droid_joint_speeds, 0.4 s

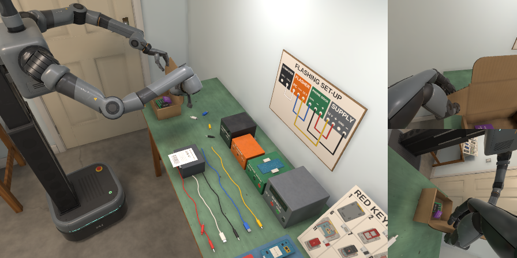R joints 35 39 -3 69 93 -97 -134, 630 -287 174, 54 43 -72, -63 78 -1, 20, tips 17 28 124, 25 63 125, 6 65 124, -13 53 116. L joints 75 43 -90 67 -86 18 -130, 684 -8 171, 0 -57 -82, -100 1 -1, 16, tips 17 -31 124, 25 -62 125, 6 -64 124, -14 -62 121. Torso joints 724. Base. Camera 74 -1282 990, 39 62 -68, 84 -54 0

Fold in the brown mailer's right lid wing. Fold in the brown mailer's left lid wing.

[-0.07, 0.01, 0.02, 0.11, 0.01, 0.00, 0.04, 0.97, -0.001, -0.005, -0.002, -0.001, -0.015, 0.000, 0.000, -0.012, 0.000, 0.002, -0.012, 0.000, 0.18, 0.02, -0.20, 0.11, -0.34, -0.02, 0.61, 0.94, 0.000, -0.012, 0.000, 0.001, 0.000, -0.002, 0.000, 0.012, 0.000, 0.001, -0.008, 0.000, -0.001, 0.000, 0.000, 0.000]
